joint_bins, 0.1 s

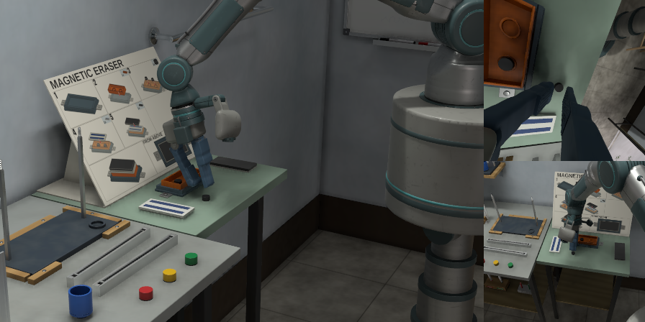R joints -59 62 77 12 57 -61, 297 532 44, -28 -12 -95, -88 -35 31, 20. Torso joints 255. Camera -1017 1556 691, 71 -61 -34, -65 -76 2

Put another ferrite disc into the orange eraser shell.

128 128 129 128 126 127 55 128
